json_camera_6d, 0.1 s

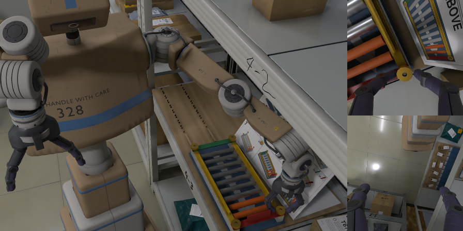R -267 120 784, -1 77 64, 88 -30 37, 126, tips 0 -74 146, 0 74 147. L 341 297 1178, -1 77 64, 100 4 -4, 31, tips 0 24 146, 0 -23 146. Base. Camera 1046, 0 -77 -64
{"right": {"position": [-0.267, 0.120, 0.784], "rotation": [-0.478, -0.562, 0.675, 0.878, -0.302, 0.371], "gripper": 0.126, "thumb": [0.000, -0.074, 0.146], "index": [0.000, 0.074, 0.147]}, "left": {"position": [0.341, 0.297, 1.178], "rotation": [0.056, -0.636, 0.769, 0.998, 0.041, -0.039], "gripper": 0.031, "thumb": [0.000, 0.024, 0.146], "index": [0.000, -0.023, 0.146]}, "base": [0.000, 0.000, 0.000]}

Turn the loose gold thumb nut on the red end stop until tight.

{"right": {"position": [-0.267, 0.120, 0.784], "rotation": [-0.478, -0.562, 0.675, 0.878, -0.302, 0.371], "gripper": 0.126, "thumb": [0.000, -0.074, 0.146], "index": [0.000, 0.074, 0.147]}, "left": {"position": [0.340, 0.296, 1.177], "rotation": [0.126, -0.633, 0.763, 0.992, 0.080, -0.097], "gripper": 0.026, "thumb": [0.000, 0.020, 0.146], "index": [0.000, -0.019, 0.146]}, "base": [0.000, 0.000, 0.000]}
